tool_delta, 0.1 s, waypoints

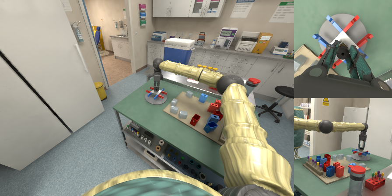R 90 519 772, 1 100 0, 11 0 99, 33. Base. Head -12 40. Camera 638, 0 64 77, 100 0 0

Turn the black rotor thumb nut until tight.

R499498500500500575497 B500500500 E505500
